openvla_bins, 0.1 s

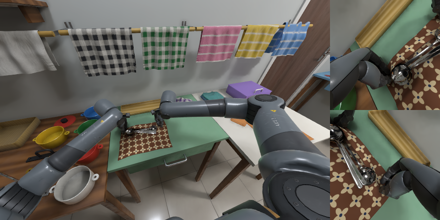R -29 90 703, 10 89 45, -49 -35 80, 5, tips 17 36 124, 24 57 124, 6 58 124, -13 40 67. L -247 120 668, 2 89 45, 9 45 -89, 6, tips 17 -36 124, 24 -58 124, 6 -58 125, -13 -40 67. Base. Head -17 40. Camera 1320, 0 -77 -64

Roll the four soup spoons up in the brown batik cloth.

127 127 130 128 128 128 17 128 128 128 128 129 128 128 128 128 128 128 128 127 127 130 128 128 128 19 128 128 128 128 128 128 128 128 128 128 128 128 128 128 128 128 128
